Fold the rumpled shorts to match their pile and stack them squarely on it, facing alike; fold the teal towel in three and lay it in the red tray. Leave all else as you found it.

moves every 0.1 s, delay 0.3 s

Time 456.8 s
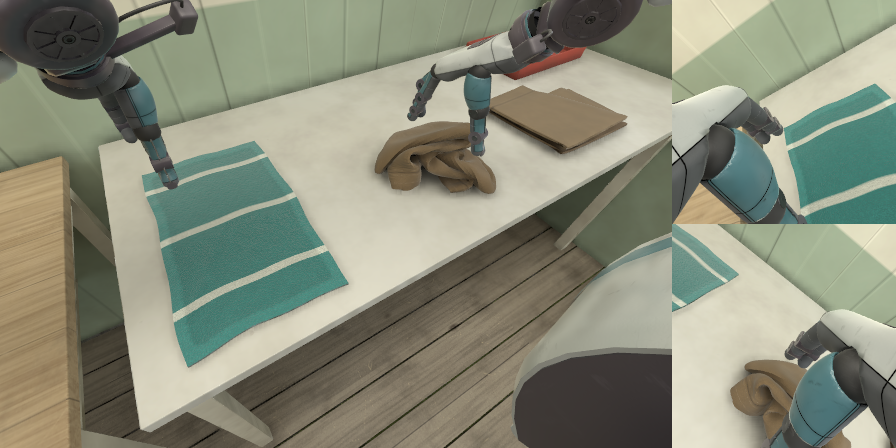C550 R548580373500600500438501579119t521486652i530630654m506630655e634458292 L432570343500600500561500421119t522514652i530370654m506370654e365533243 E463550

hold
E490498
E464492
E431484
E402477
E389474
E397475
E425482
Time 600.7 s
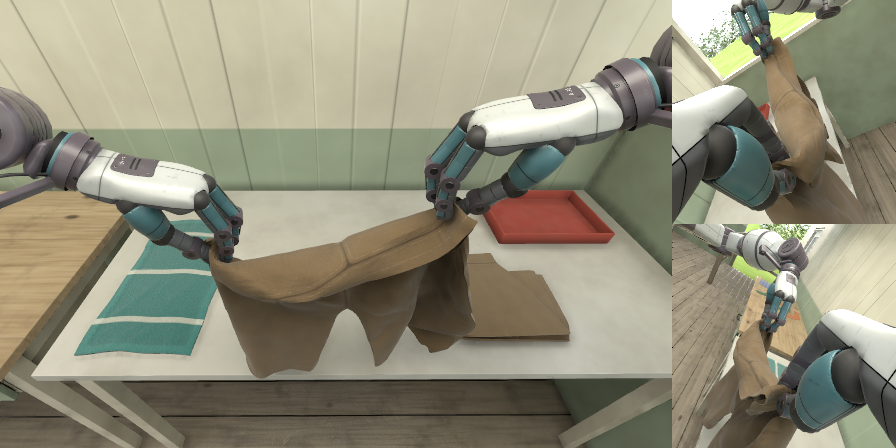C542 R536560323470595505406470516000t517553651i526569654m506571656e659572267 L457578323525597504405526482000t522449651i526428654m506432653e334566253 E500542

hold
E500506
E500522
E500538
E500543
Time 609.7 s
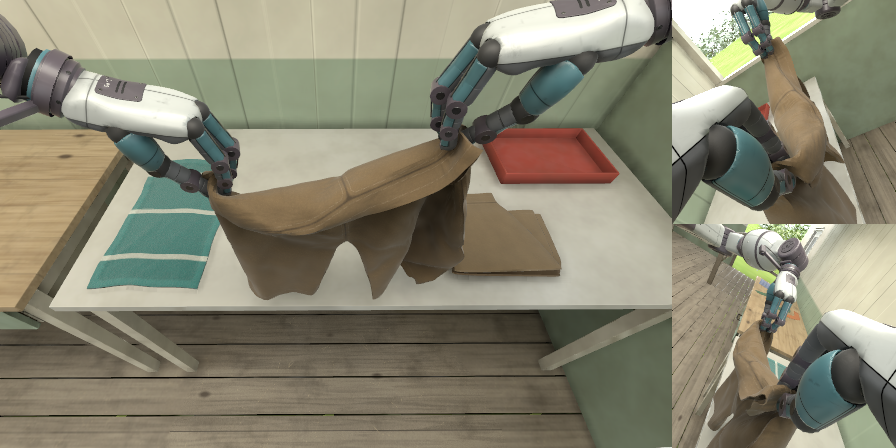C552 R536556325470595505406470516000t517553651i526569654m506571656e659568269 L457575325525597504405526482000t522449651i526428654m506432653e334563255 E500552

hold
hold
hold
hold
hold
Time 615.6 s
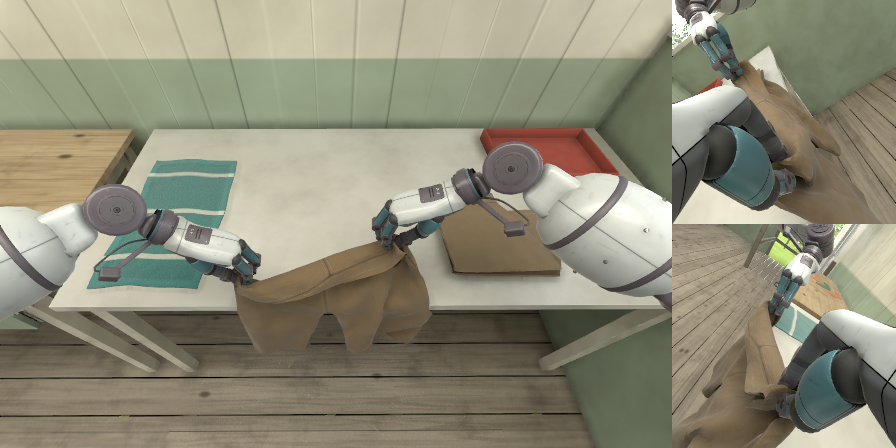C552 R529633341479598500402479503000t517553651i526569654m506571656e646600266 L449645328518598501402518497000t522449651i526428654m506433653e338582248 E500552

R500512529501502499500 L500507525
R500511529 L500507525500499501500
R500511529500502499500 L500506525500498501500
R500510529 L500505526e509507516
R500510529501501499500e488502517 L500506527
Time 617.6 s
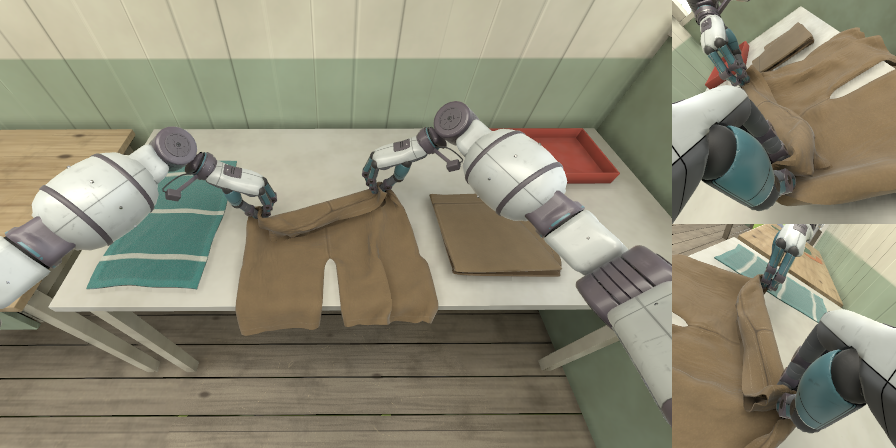C552 R528653401484599502402484511000t517553651i526569654m506571656e612607301 L449657382514599502402514488000t522449651i526428654m506433653e363601282 E500552

R500504530501501499500e480488521 L500502530
R500504527501501498500 L500502527501499501500
R500504524 L500502523
R500502518501501499500 L500501518
R500501512 L499501513
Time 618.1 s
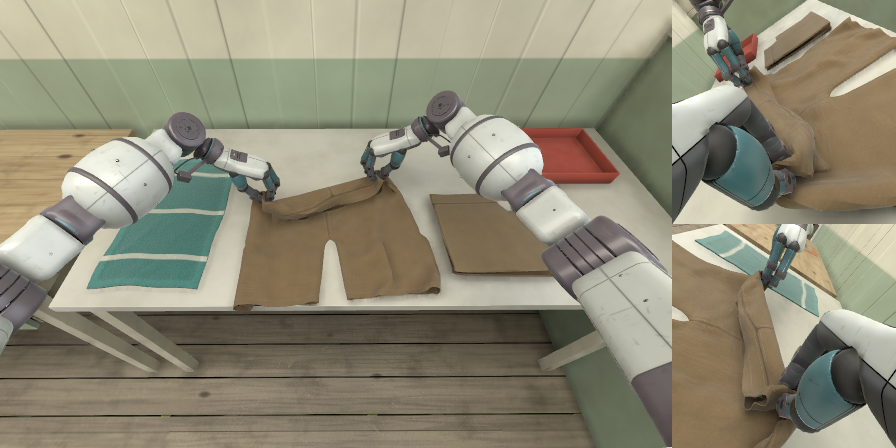C552 R528657417485599501402485512000t517553651i526569654m506571656e601603311 L449658398514599502402514487000t522449651i526428654m506433653e373602293 E500552

R501500506
hold
R500500500
hold
hold
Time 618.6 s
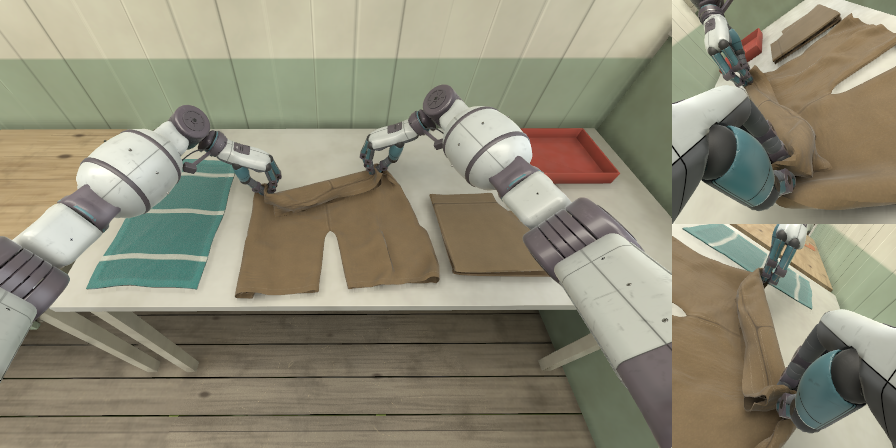C552 R528658424486599502402486513000t517553651i526569654m506571656e593600317 L449659405514599502402514486000t522449651i526428654m506433653e379601299 E500552

hold
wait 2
R501500502 L500499503
R501500503500500499500 L500500506
R501500505500499499500 L501500510500501501500
R501501506500498498500 L501501512499502502500
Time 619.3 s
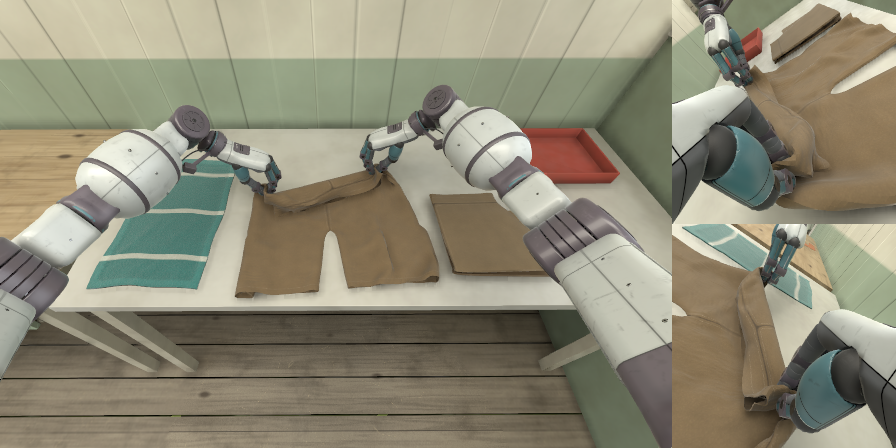C552 R528658424486599502402486513000t517553651i526569654m506571656e593600317 L449659405513599502402514486000t522449651i526428654m506433653e379601299 E500552

R501502507500498498500 L502501515499502502500
R501504508500498498500 L502502516500502502500
R502505508499498497500 L502502516500503502500
R501504509500497497500 L502502516500503502500
R501503510500498497500 L502502516500502503500
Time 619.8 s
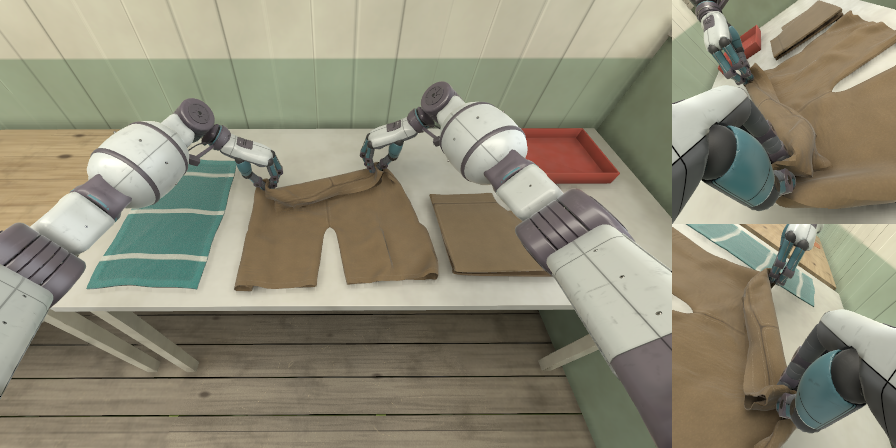C552 R529659427488599502401488510000t517553651i526569654m506571656e590597320 L449659411512599501401512488000t522449651i526428654m506433653e384600304 E500552

R501506509500498497500 L502505515500502504500
R501507509500498496500 L502506515500502504500e518489517
R501508509500498495500 L501507514500502505500
R501508508500498495500 L502508513500502505500t504471486
R501507507500499495500 L502508511500501504500
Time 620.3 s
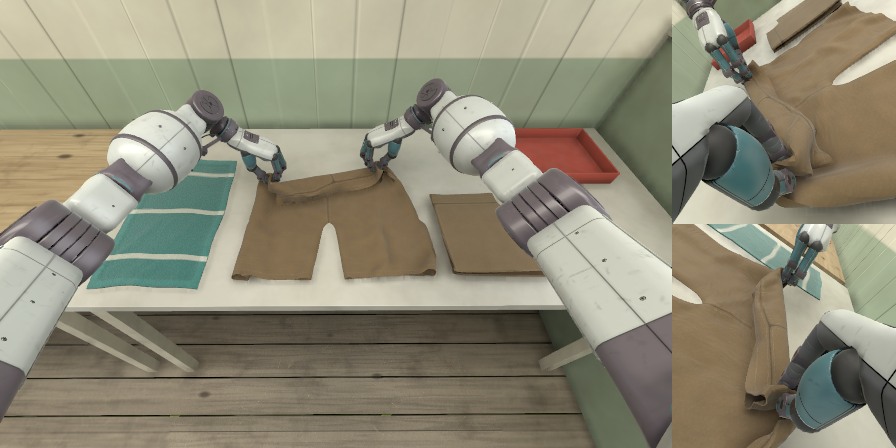C552 R530662431493600501400493506000t517553651i526569654m506571655e581592326 L450661419507600500401507493000t522449651i526428654m506433653e394597313 E500552

R501505506500499497500 L501507508500501503500
R501503504500499498500 L501504505
R500502502
L500500501500500501500
R500500500500500499500 L500500500
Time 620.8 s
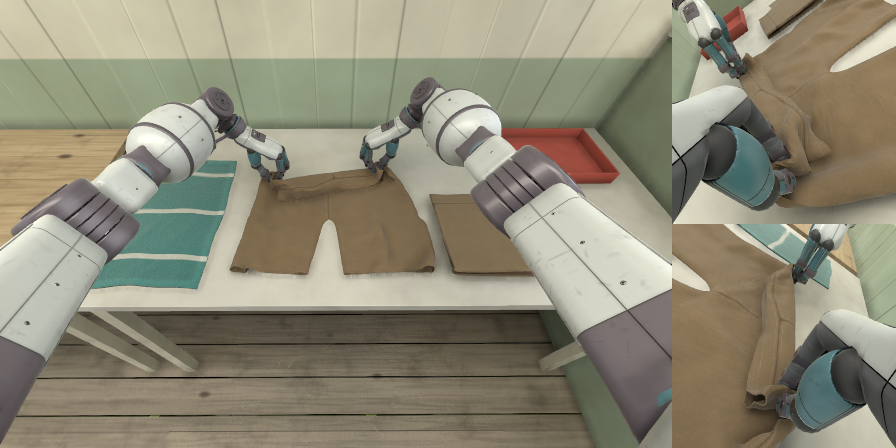C552 R531665435499600500400499504000t517553651i526569654m506571655e571586331 L451665424501600500400501496000t522449651i526428654m506433653e403592320 E500552

hold
hold
hold
hold
Rt508529486 Lt504471487
Rt507518492i503485493m500493495 Lt502482492i503516494m500502498
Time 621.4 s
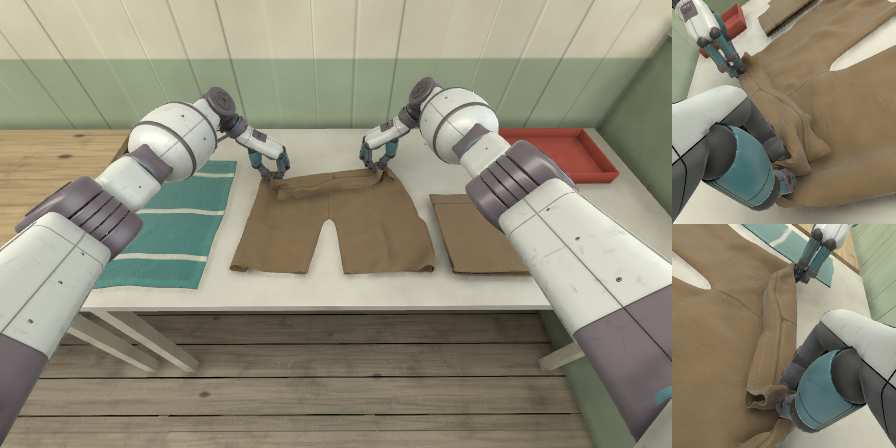C552 R531666435500600500400500503000t517553651i526569654m506571655e568584332 L451666424500600500400500495000t522449651i526428654m506433653e404592321 E500552

Rt505496499i504501498m500504498 Lt500503499i503500498m500491500
Rt504481502i503513500m500512499 Lt499518502i502489500m500484502
Rt503478503i502515501m500513500 Lt499521502i501487500m500484502
Rt501481503i501514502 Lt499519502i500486501
Rt500493501i500505501 Lt500507500i500494500m500497500
Ri500501500 Lt500501500i500499500
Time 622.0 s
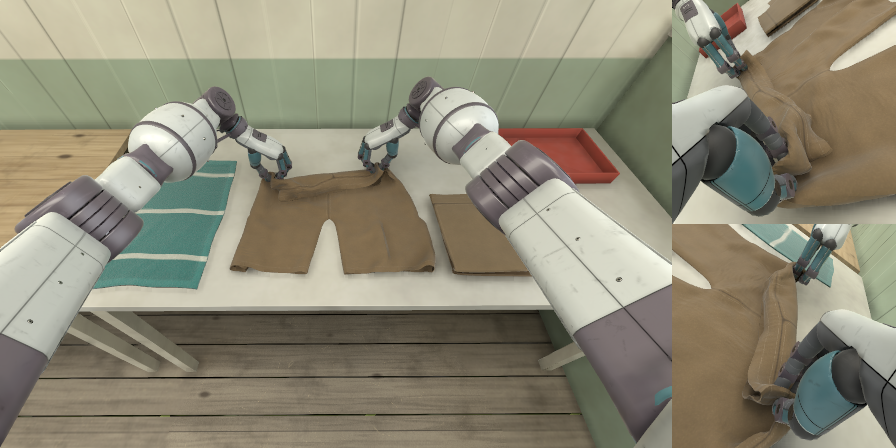C552 R531666435500600500400500503014t521543652i529576654m506578654e568584332 L451666424500600500400500495016t522458652i529423654m506421654e404592321 E500552

Li500502500
Rt500501500m500499500 Lt500498500i500499500
Lt500494500i500501500m500501500
Lt500491498i500503499m500503499
Lt501489498i500506499m500504499
Lt500493498i500504499
Lt500499500i500501500m500501500
